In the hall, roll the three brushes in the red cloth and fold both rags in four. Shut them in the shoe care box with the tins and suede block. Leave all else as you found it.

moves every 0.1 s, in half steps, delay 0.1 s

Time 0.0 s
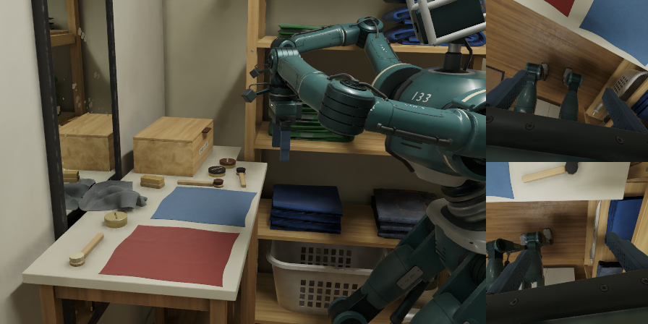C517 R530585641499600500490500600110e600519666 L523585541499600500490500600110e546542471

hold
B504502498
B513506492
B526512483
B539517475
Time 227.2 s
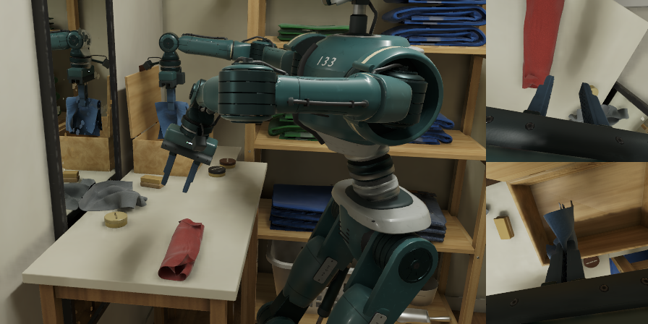C517 R442585663500600500516500599003e516537660 L463597513466594503406466502039e502531440

hold
hold
hold
hold
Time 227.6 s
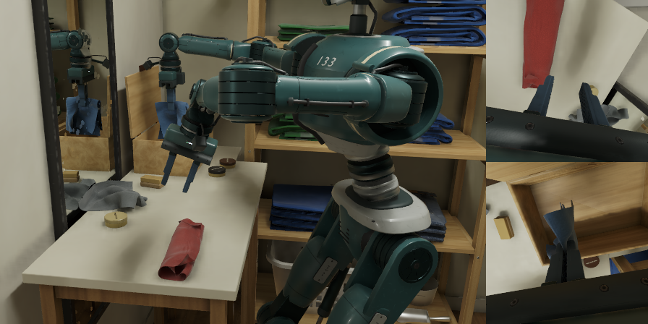C517 R442585663500600500516500599003e516537660 L463597513466594503406466502039e502531440

hold
hold
hold
hold
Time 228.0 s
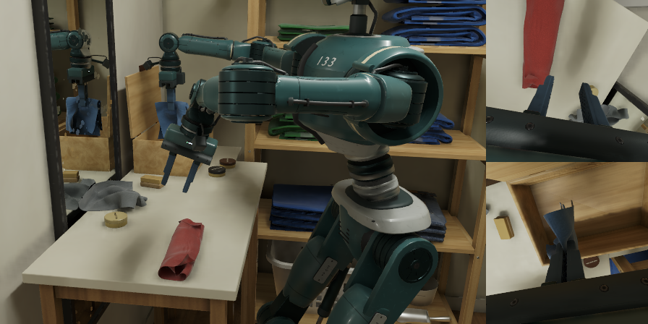C517 R442585663500600500516500599003e516537660 L463597513466594503406466502039e502531440

hold
hold
R500506498
R499514494
R498524488
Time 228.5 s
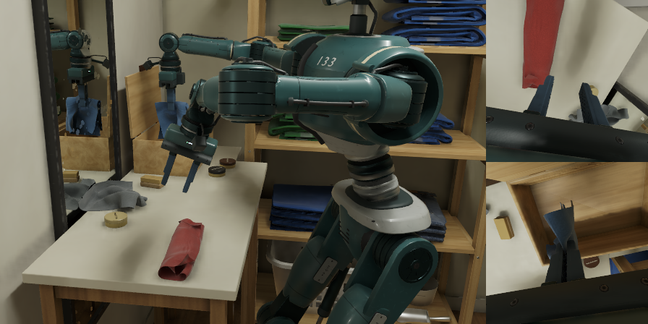C517 R442585663500600500516500599003e516538660 L463597513466594503406466502039e502531440

R497530484
R498534482
R498536482
R498536482498498500500
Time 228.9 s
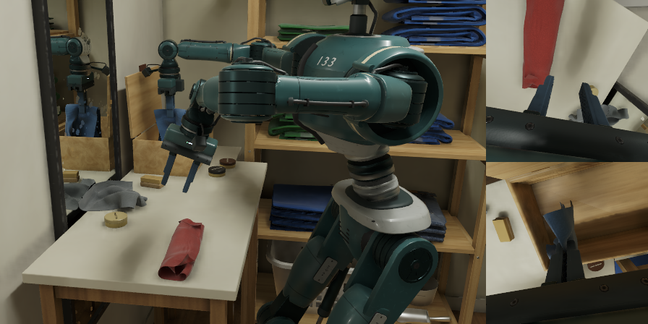C517 R441592659500600500516500599003e515538660 L463597513466594503406466502039e502531440

R496536480496498501500
R496536480496500501500
R496536482496500501500
R498536482494500501500
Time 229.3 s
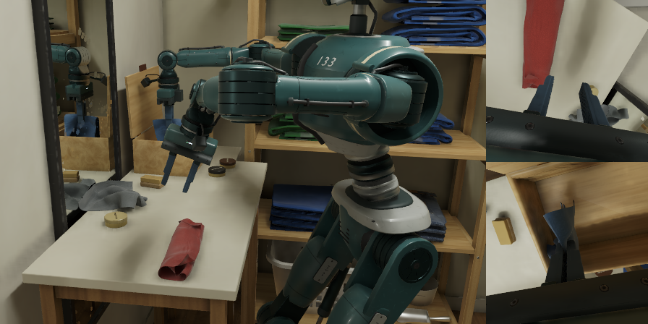C517 R441599655500600498515502599003e514539660 L463597513466594503406466502039e502531440

R499534484494500501500
R500536490492500502500
R499536496490500502500
R501536506488500502500
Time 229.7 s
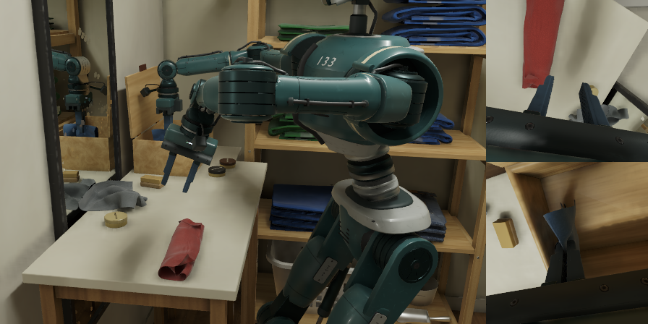C517 R440607653499600493515507599003e514540660 L463597512466594503406466502039e502531440

R501534512486500503500
R502532518484500501500
R505530522484500501500
R505528523486500503500
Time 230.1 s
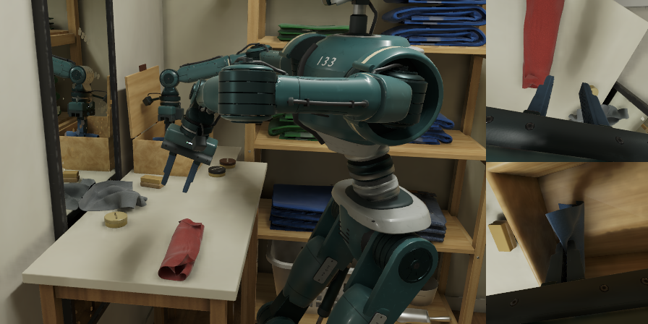C517 R440614656498598483515517597003e513542660 L463597513466594503406466502039e502531440

R505526523486500503500
R503526524486498503500
R503524526486500501500
R504524528486500501500
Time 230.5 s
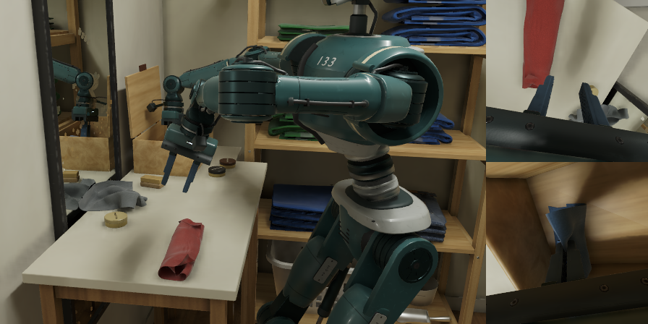C517 R441620661496596473514527595003e512543659 L463597513466594503406466502039e502531440

R504522528488500502500
R504520528488500502500e477510488
R506518529488500501500
R505516532488500501500
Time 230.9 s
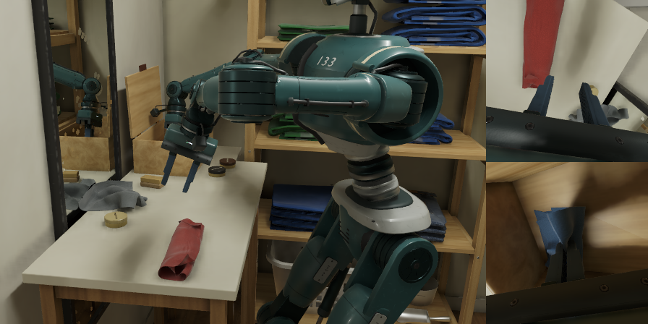C517 R442624667494593465514536592003e507546656 L463597513466594503406466502039e502531440

R505518532490500500500
R503512524492500502500
R503508514494500501500
R502504508
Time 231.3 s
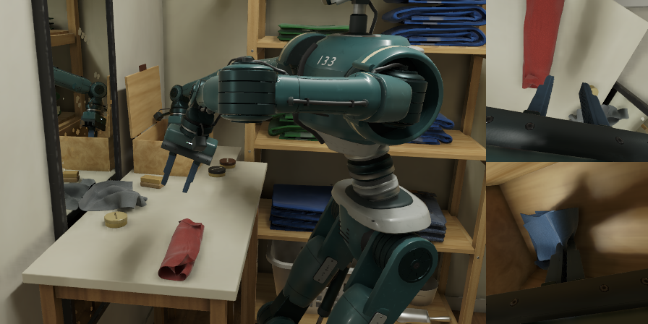C517 R443627673494591459514542590003e501552651 L463597513466594503406466502039e502531440

hold
R500500500
hold
hold
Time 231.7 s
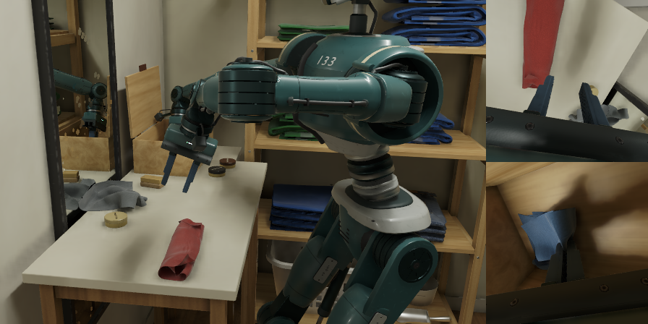C517 R443627674494591458514542590003e500553651 L463597513466594503406466502039e502531440

R501502506502500500500
R502502512506500499500
R504504518508500498500
R502502520510500500500
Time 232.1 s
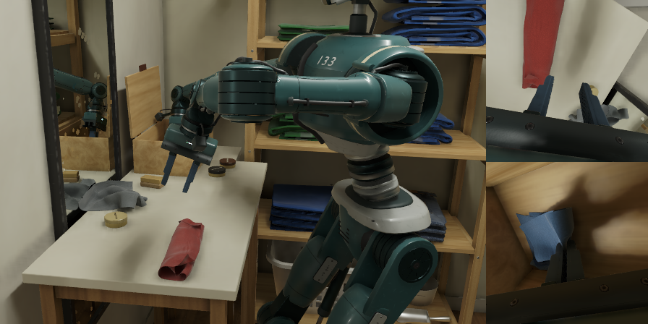C517 R444628676494592461514539591003e500553650 L463597513466594503406466502039e502531440

R502502518510500500500
R501502514508502498500
R502502508
hold
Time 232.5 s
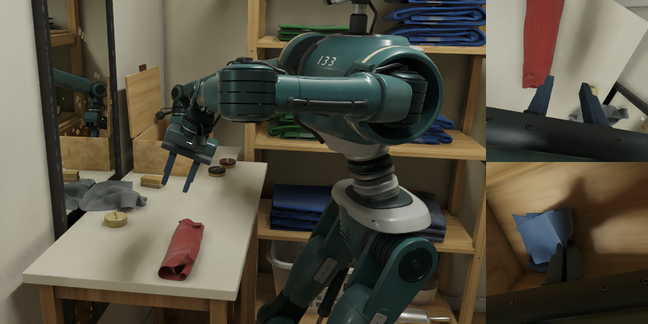C517 R444628679495594466515534593003e500552651 L463597513466594503406466502039e502531440

hold
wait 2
R500500500500500500531
hold
hold
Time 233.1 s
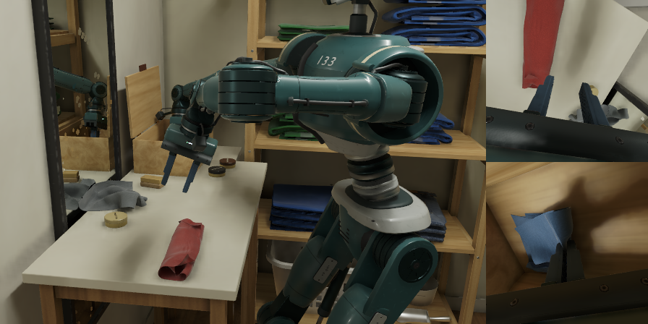C517 R444628679495594466515534593010e500552651 L463597513466594503406466502039e502531440

hold
hold
hold
hold
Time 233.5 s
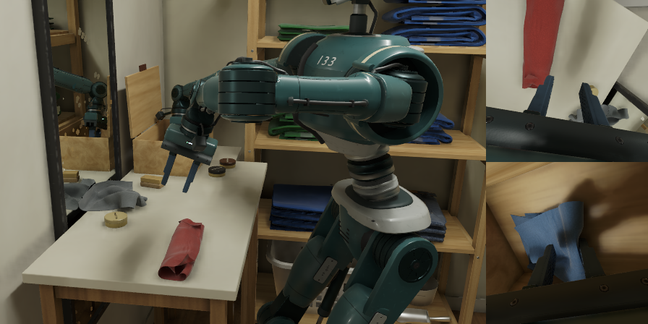C517 R444628679495594466515534593034e500552651 L463597513466594503406466502039e502531440

hold
R501500506504500501500
R501500514508498500505
R503498524514498499500
R501494526518500496500
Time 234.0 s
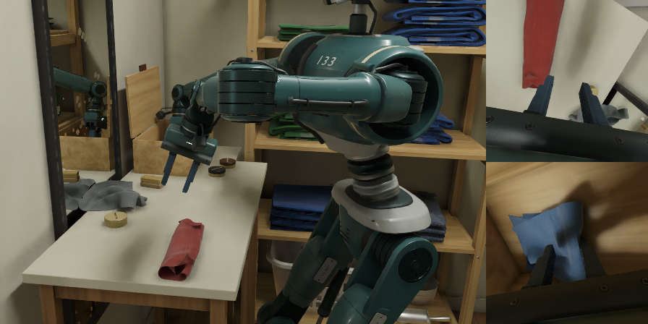C517 R444628681495595470514530594039e501551652 L463597513466594503406466502039e502531440

R503484526520500498500
R502476520520500498505
R503466514518500498500
R499458506516500499500
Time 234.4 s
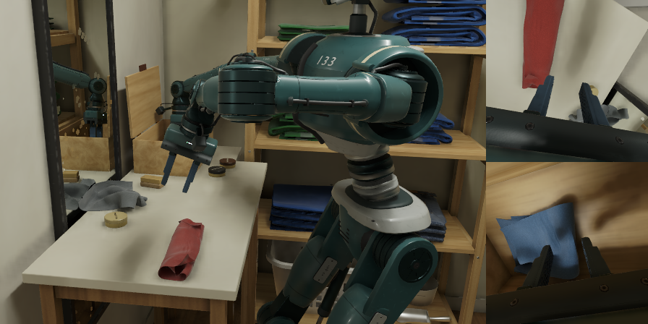C517 R445625685497599483515517597044e506546656 L463597513466594503406466502039e502531440

R500454500512500498500
R501456494508500498500
R500458490506500499500
R499458488506500499500
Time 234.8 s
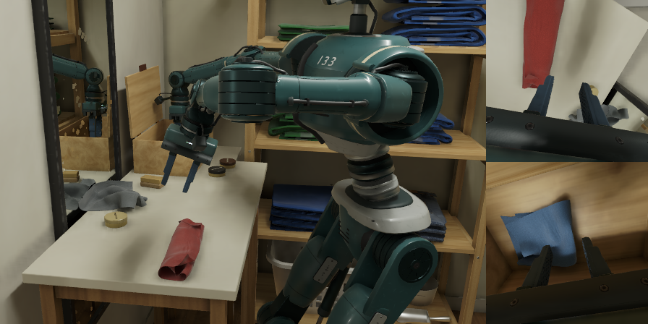C517 R445615685498600491515509598044e512541659 L463597513466594503406466502039e502531440

R499456486506500499500
R499456488
R501458487504500499500
R501458485504500499500
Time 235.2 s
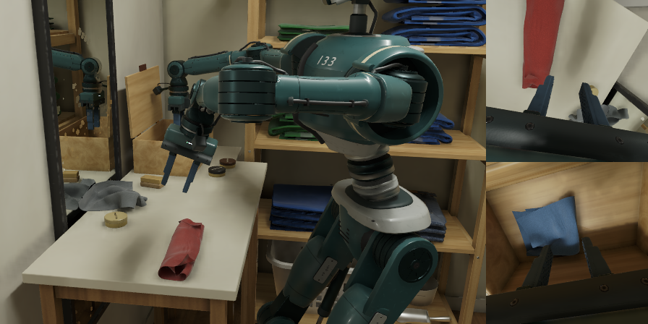C517 R445606682499600495515505599044e515539660 L463597512466594503406466502039e502531440

R499458486504500499500
R499458488504500499500
R499458488504500499500
R499460488504500499500
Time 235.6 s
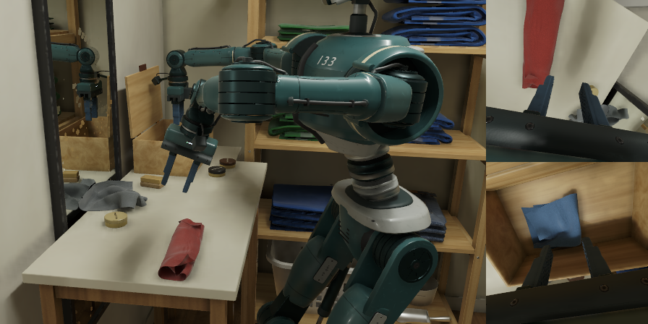C517 R445597679499600498515502599044e517538661 L463597513466594503406466502039e502531440

R500468490504500499500
R500476492
R501488496
hold
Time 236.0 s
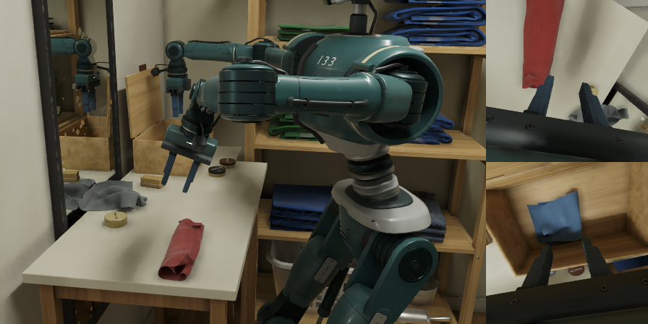C517 R445591677500600500515500599044e518538661 L463597513466594503406466502039e502531440

hold
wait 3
R500502498
hold
hold
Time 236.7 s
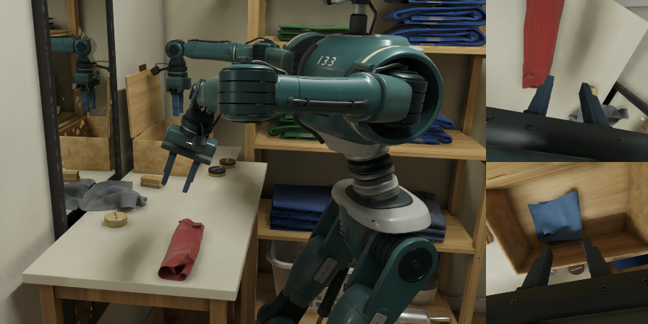C517 R445591677500600500515500599044e518538661 L463597513466594503406466502039e502531440

hold
R496498489
R493494475502500500506
R488488453
R484484436500498500507
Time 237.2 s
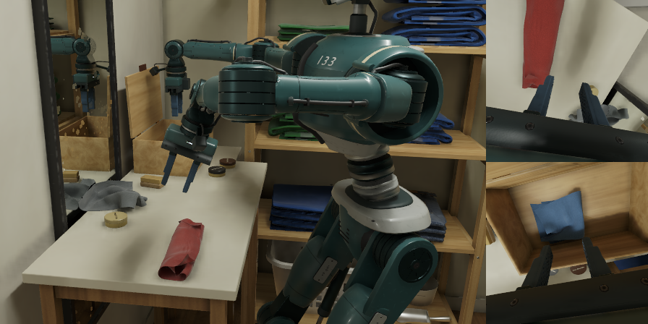C517 R444590673500600501515499599050e517538661 L463597513466594503406466502039e502531440

R481482422
R480482416500498500505
R479484412
R479488412500498500506e470488486 Le502500500
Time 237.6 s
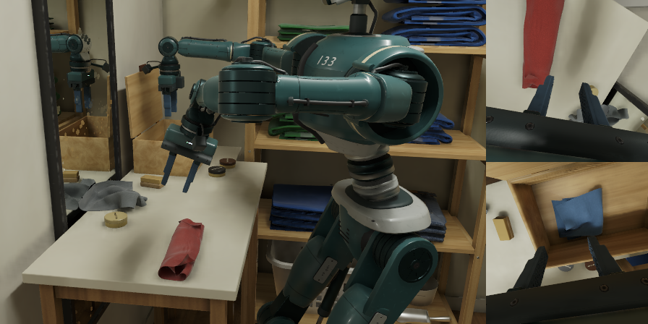C517 R440587657500600501514499599061e513537660 L463597513466594503406466502039e502531440

R477494413
R477498411500498500507
R479504410
R477506411500500500506
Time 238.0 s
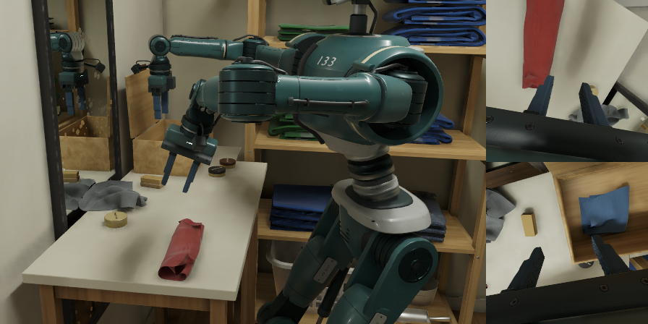C517 R435586638500600501512499599074e506535656 L463597513466594503406466502039e502531440

R477506411
R477506411498498500507
R477506411e454490465
R477506411500498500506
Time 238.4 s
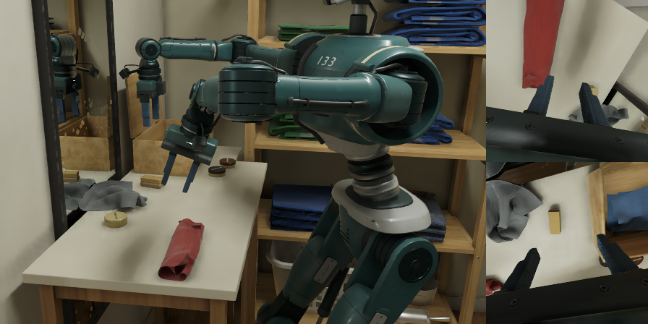C517 R430587619500600500512500599087e496534649 L463597513466594503406466502039e502531440

R477504411
R477506413500500500507
R478506417498500502500
R480506426
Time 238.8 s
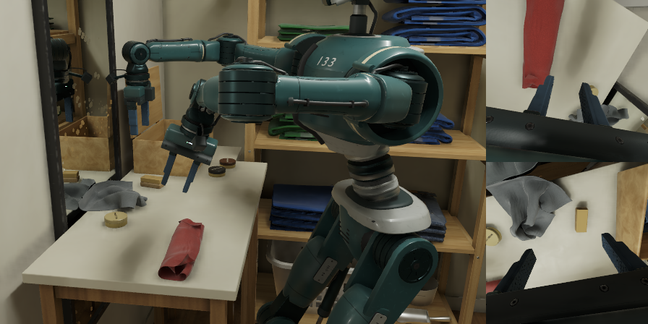C517 R426588601501600501512499599100e486534640 L463597513466594503406466502039e502531440

R486504446
R491502465
R496502482
hold
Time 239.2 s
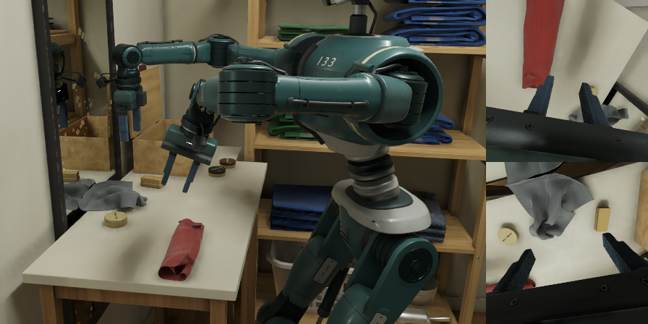C517 R423589590500600500512500599100e482534635 L463597513466594503406466502039e502531440

R500500500
hold
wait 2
R500498502
hold
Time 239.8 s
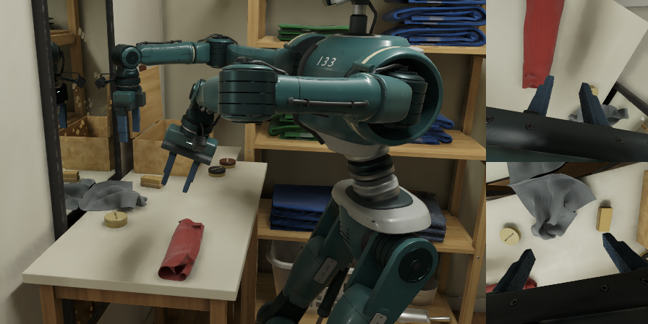C517 R423589590500600500512500599100e482534635 L463597513466594503406466502039e502531440

hold
hold
R496512509500494500495
R494526518500486502479
R488546529502478502500e506508507
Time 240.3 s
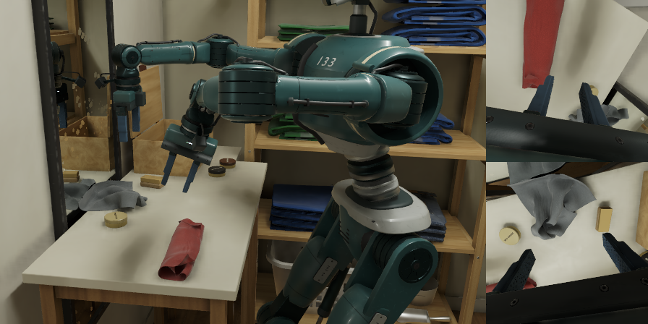C517 R422590591500600500509500600093e483535635 L463597512466594503406466502039e502531440

R485558536503472503475
R482566541501470506500
R483568545501468506478
R483568545501468506500
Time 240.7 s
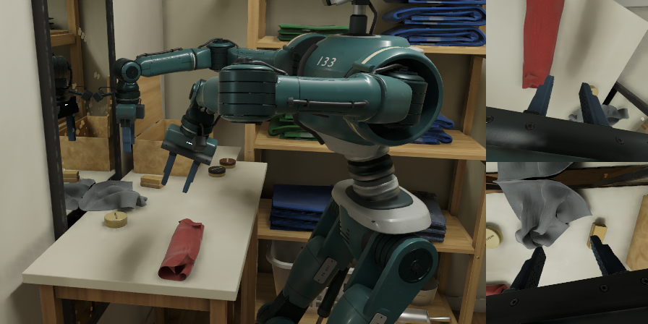C517 R419603599496600501489498599060e484539637 L463597512466594504406466502039e502531440

R484568542501468504484
R485570536501474504500
R486568530501480504500
R490556519500488502500
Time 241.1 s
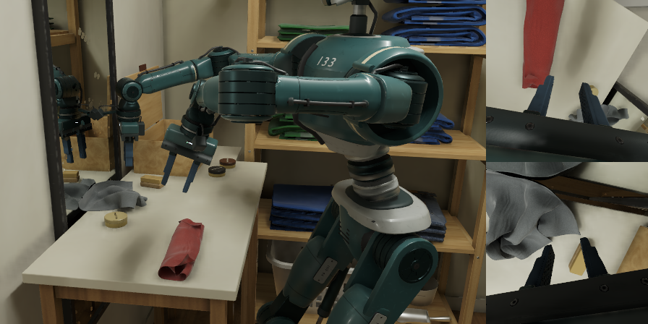C517 R416617607493600501468497595039e485545638 L463597513466594503406466502039e502531440

R494540511
R497520505
R500506500
hold
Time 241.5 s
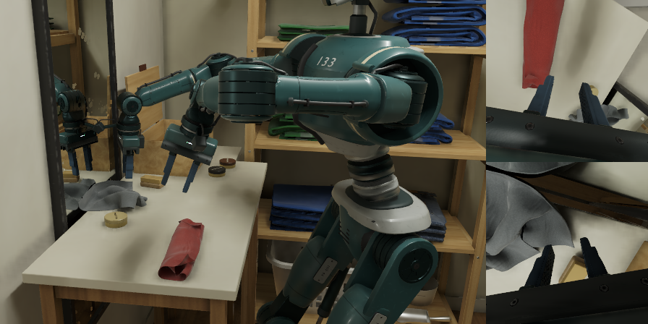C517 R415624610492600501465496594039e484547637 L463597513466594503406466502039e502531440

hold
R498504500
R498510502
R500520502e499500496
